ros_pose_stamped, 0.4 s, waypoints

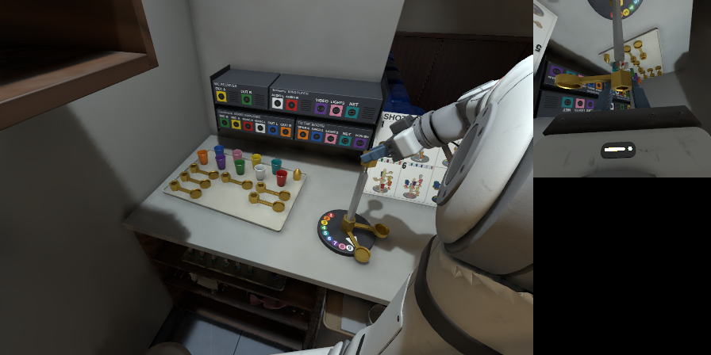R 458 -161 301, 55 41 -73, -60 80 0, 33. Base. Head -6 39. Camera 9 141 621, 77 -8 -63, -11 -99 0
pose: {position: {x: 0.4576, y: -0.1611, z: 0.3012}, orientation: {x: -0.291, y: 0.884, z: 0.115, w: 0.348}}
gripper: {position: 0.0331}
base: {forward: 0.0000, left: 0.0000, turn_left: 0.000}
head: {pan: -0.108, tilt: 0.685}

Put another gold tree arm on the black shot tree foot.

pose: {position: {x: 0.4593, y: -0.1612, z: 0.1646}, orientation: {x: -0.291, y: 0.884, z: 0.115, w: 0.348}}
gripper: {position: 0.0004}
base: {forward: -0.0001, left: 0.0000, turn_left: 0.000}
